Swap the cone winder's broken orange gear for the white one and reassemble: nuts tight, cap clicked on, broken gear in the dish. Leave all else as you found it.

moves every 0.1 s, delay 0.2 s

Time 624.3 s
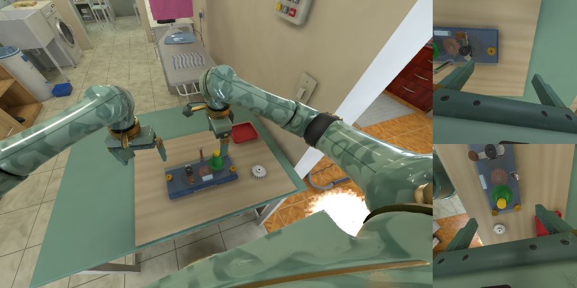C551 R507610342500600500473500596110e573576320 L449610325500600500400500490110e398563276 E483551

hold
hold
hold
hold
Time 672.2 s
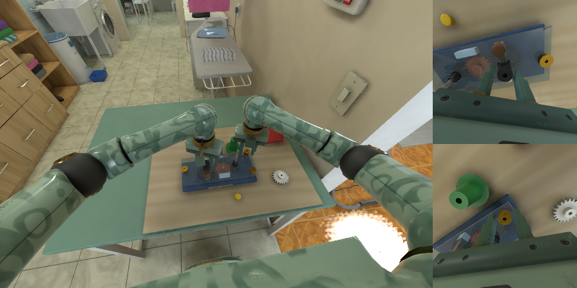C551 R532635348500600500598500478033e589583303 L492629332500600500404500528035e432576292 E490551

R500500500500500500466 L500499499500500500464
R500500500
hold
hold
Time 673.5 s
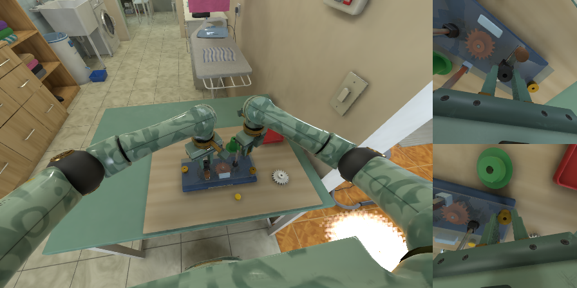C551 R532635348500600499567500575024e588585303 L492629332501600500429501430026e431573293 E490551

R500499500501445499500e497504498 L500498500500445501500
R499499500501445499500 L500498499500445501500
R499498500501445500500 L499497499499445501500
R499498499501445500500 L500497499499445501500
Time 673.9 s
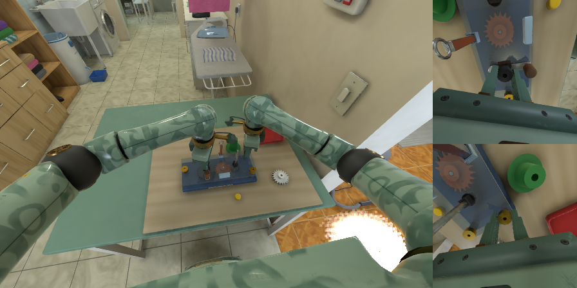C551 R532635348500600500494500600024e587586302 L492629332501600501500501400026e430571294 E490551

R500498499501445500500e498504498 L500497499499444501500
R500498499501445500500 L500497500499444501500
R500498499501445500500 L500497500500445501500e501494502
R500498499500445500500 L500497500500445501500
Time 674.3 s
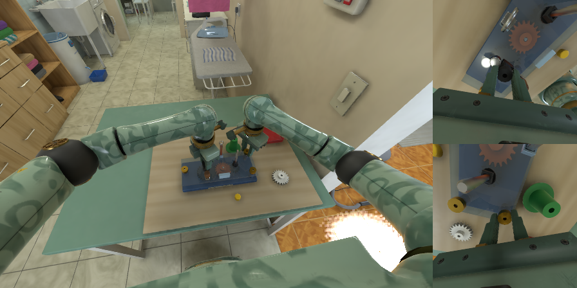C551 R532634348500600500425500566024e587587301 L492629331500600500571500430026e430567295 E490551

R500498499500445499500 L500497500500445501500
R500498499501445499500 L500496500500445501500
R500498499501445500500e498504498 L500496500500445501500
R500498499500445500500 L500498499500445501500
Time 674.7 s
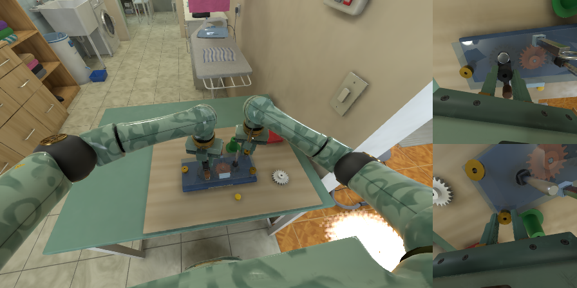C551 R532634348500600500400500492024e586587301 L492628332500600500600500502026e430565296 E490551

R500499500500445499500 L500500500500445500500
R500499499500447499500 L500499500501446500500
R500499499500463500500 L500499500501463500500
R500500500500484500500 L500499499500484500500
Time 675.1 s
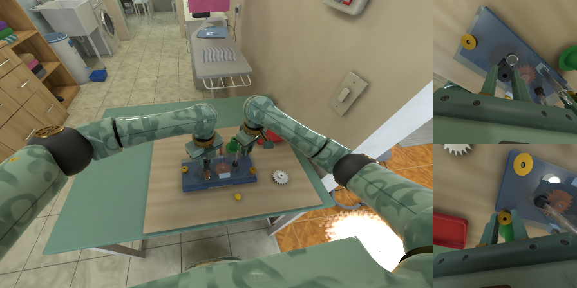C551 R532634348500600500435500424024e586588301 L492628332500600500569500572026e430561297 E490551

hold
hold
R503490500e502498501 L499489495500512500500
R508483502500502500500 L500480489500524500500
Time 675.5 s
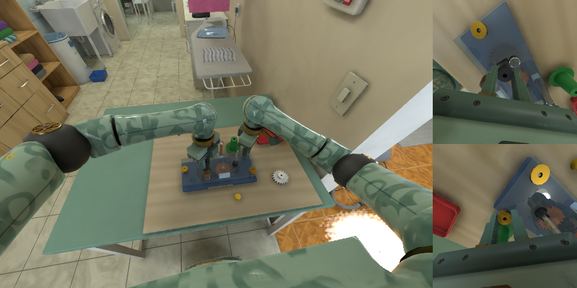C551 R531634348500600500447500415024e586588301 L491628331500600500558500581026e429560297 E490551

R518488506500513500500 L500481476500536500500
R525500508500527500500 L499489464500544500500e485504496
R524509508500541500500 L498499458499548500500
R518512506500550500500 L498508458499549500500
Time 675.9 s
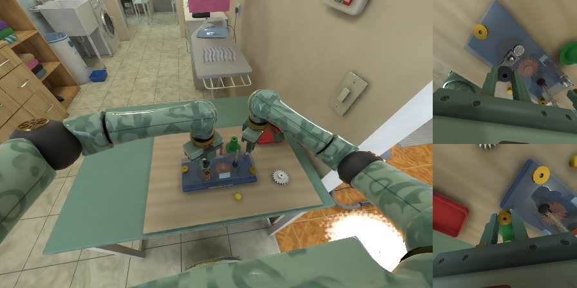C551 R538631351500600500432500427024e590586301 L491621323500600501589499546026e424559297 E490551

R512515504500554500500 L499520463499549500500
R510518503500555500500e501507493 L499530470499549500500
R507520502500555500500 L499537479499549500500
R505520501501555500500 L499540486500548500500
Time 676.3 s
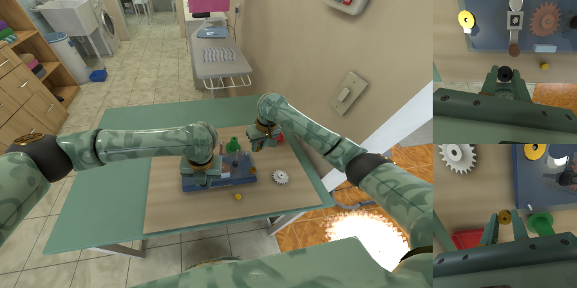C551 R544637353500600500400500494024e592587299 L491628307500600500597500477026e421567293 E490551

R502520501501555500500 L499539492500544500500
R501520500500552500500 L500535495500539500500
R500518500500537500500 L500526498500525500500
R501514500500520500500 L500516499500511500500
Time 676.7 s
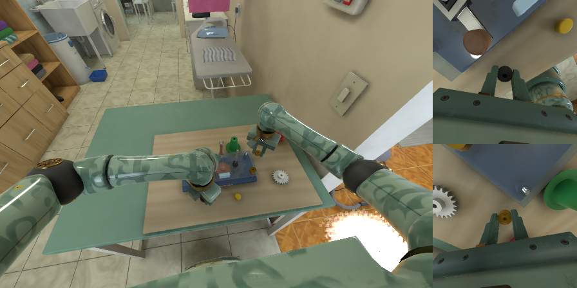C551 R545646353500600500425501566024e590590297 L491645303499600499564500423026e422579288 E490551

R501508499501508500500 L500506500
L500501500
R499501499500500500500
hold
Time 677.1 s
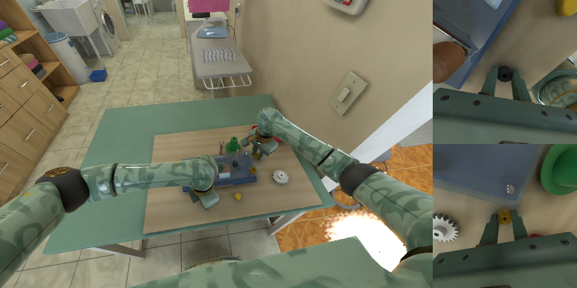C551 R546650353501600501439500579024e590592296 L491649304499600500556500417026e422581286 E490551

hold
R500500500500500500500 L500500500
hold
hold
hold
R500500500500500500500
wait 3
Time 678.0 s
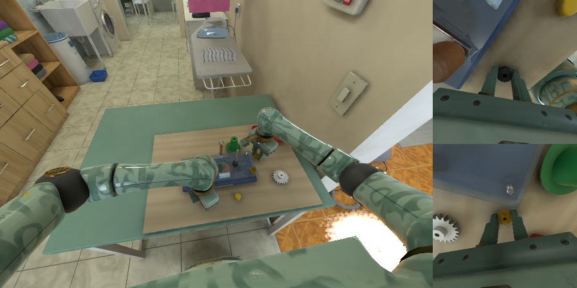C551 R546650353501600500439500579024e590591296 L490649303499600500557500418026e422581286 E490551

R500500500500500500512 L500500500500500500514
hold
hold
hold
hold
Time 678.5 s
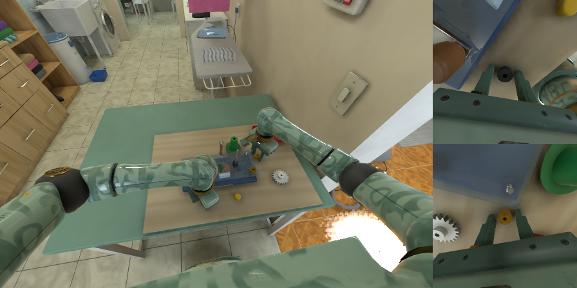C551 R546650353501600500439501579036e590591296 L490649303499600499557500418040e422581286 E490551

R500492499500503500500 L500490500500497500500
R499481498500510500500 L500477500501492500500
R498472495500524501500 L500463505501481500500
R496470489500540501500 L501453511500468500500
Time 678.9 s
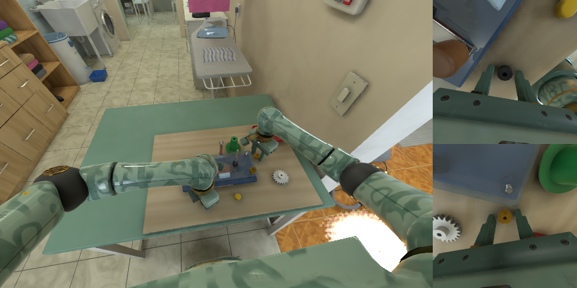C551 R546648353501600500442501581036e590591296 L491646303500600500559500419040e422581287 E490551

R493474483500550500500 L501453522500460500500
R491479477500554500500 L501459533500458500500
R489483473500554501500 L501470542500458500500
R488486471499554501500 L502480547500459500500
